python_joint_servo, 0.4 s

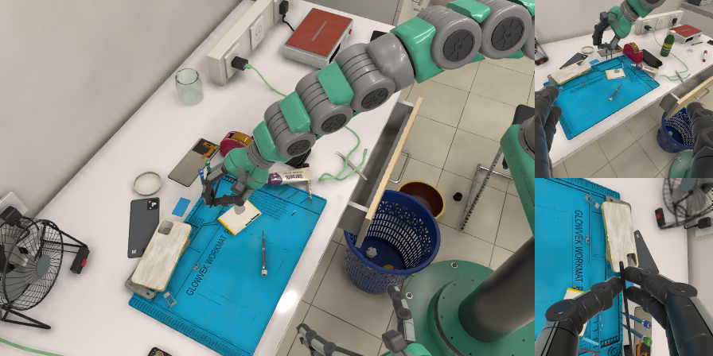R joints -37 16 16 15 -30 10 40, 876 19 933, 63 15 -76, 76 -31 57, 0, tips 0 -9 146, 12 7 147, -12 9 147. L joints 8 8 28 20 13 25 -11, 632 296 1061, 39 -79 -47, -89 -46 3, 126, tips 0 75 145, 12 -74 147, -12 -74 147. Camera 742 493 1681, 3 -58 -82, -100 -4 -1
right.servo_j([-0.643, 0.286, 0.283, 0.255, -0.525, 0.171, 0.701])
right.gripper.move(0.000)
right.move_thumb(0.000, -0.009, 0.146)
right.move_index(0.012, 0.007, 0.147)
right.move_middle(-0.012, 0.009, 0.147)
left.servo_j([0.144, 0.148, 0.492, 0.344, 0.224, 0.432, -0.197])
left.gripper.move(0.126)
left.move_thumb(0.000, 0.075, 0.145)
left.move_index(0.012, -0.074, 0.147)
left.move_middle(-0.012, -0.074, 0.147)

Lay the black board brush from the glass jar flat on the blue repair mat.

right.servo_j([-0.729, 0.357, 0.202, 0.170, -0.346, 0.298, 0.535])
right.move_thumb(0.000, -0.003, 0.143)
right.move_index(0.012, 0.002, 0.145)
right.move_middle(-0.012, 0.004, 0.145)
